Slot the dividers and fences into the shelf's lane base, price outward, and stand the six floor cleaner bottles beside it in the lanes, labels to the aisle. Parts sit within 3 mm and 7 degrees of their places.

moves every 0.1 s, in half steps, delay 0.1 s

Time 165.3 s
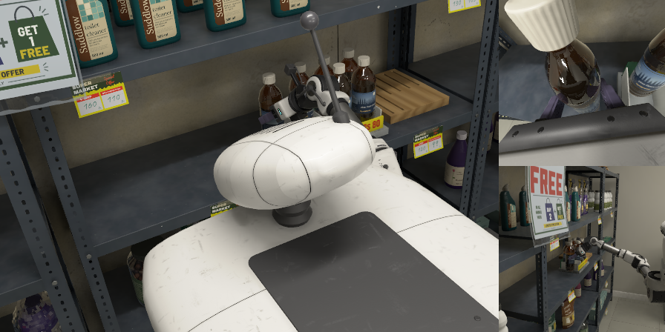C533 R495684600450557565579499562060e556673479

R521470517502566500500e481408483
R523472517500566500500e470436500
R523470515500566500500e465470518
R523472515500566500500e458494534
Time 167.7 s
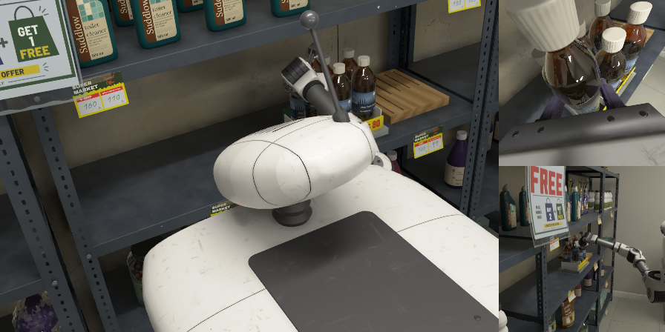C533 R527680616522557579597498475060e546668486

R500572498
R498548498
R500520498
hold
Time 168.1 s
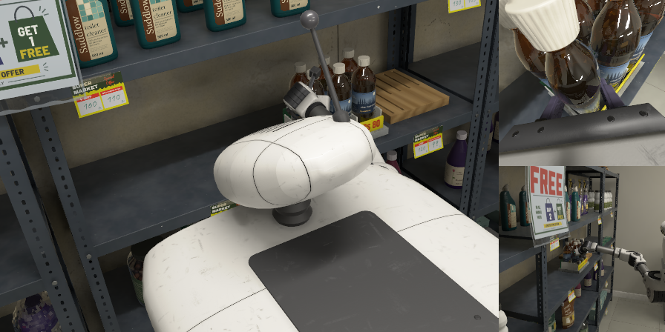C533 R527693616521556580597498475060e549673486

hold
R500498500500500500500
hold
hold
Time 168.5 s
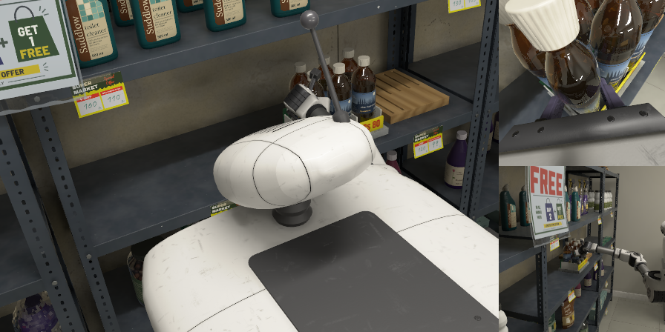C533 R527693616521556580597499475060e549673486

hold
hold
hold
hold
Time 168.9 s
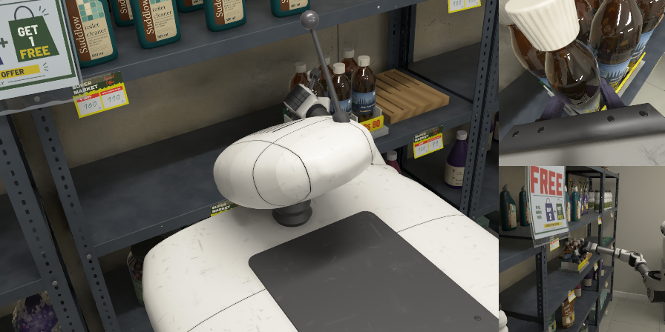C533 R527693616521556580597499475060e549673486

hold
R500498498500500500521
R500500500
hold
